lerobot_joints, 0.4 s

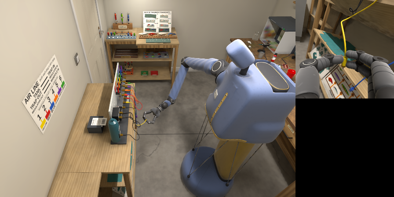R joints 35 64 -96 103 38 9 119, 665 -269 638, 75 64 -16, 63 -64 43, 4, tips 0 -14 158, 15 11 159, -15 13 160. Torso joints 650. Base. Camera 657 935 2076, -1 -73 -69, -100 1 0
{"j1.pos": 34.7, "j2.pos": 63.8, "j3.pos": -96.4, "j4.pos": 103.0, "j5.pos": 38.3, "j6.pos": 8.8, "j7.pos": 119.1, "grip.pos": 3, "thumb_x.pos": 0.0, "thumb_y.pos": -14.3, "thumb_z.pos": 157.6, "index_x.pos": 15.2, "index_y.pos": 11.3, "index_z.pos": 159.4, "middle_x.pos": -15.2, "middle_y.pos": 13.0, "middle_z.pos": 160.1, "t1.pos": 650.2, "forward.pos": 0.0, "left.pos": 0.0, "turn_left.pos": 0.0}

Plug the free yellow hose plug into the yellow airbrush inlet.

{"j1.pos": 52.1, "j2.pos": 73.9, "j3.pos": -100.4, "j4.pos": 110.1, "j5.pos": 11.7, "j6.pos": 17.3, "j7.pos": 107.1, "grip.pos": 0, "thumb_x.pos": 0.0, "thumb_y.pos": 1.6, "thumb_z.pos": 147.6, "index_x.pos": 15.2, "index_y.pos": -2.0, "index_z.pos": 152.0, "middle_x.pos": -15.2, "middle_y.pos": -2.7, "middle_z.pos": 151.3, "t1.pos": 649.1, "forward.pos": 0.0, "left.pos": 0.0, "turn_left.pos": 0.0}
